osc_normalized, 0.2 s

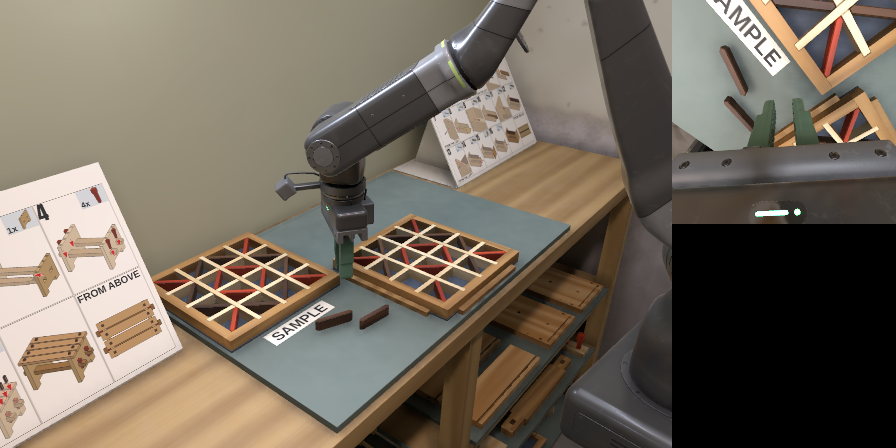R 516 214 80, 0 -1 -100, 88 -48 0, 18. Base. Camera -85 767 575, 66 -59 -46, -67 -74 -1

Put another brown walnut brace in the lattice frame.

[-0.110, 0.188, -0.023, 0.007, 0.003, 0.120, 0.68, 0.000, 0.000, 0.000]
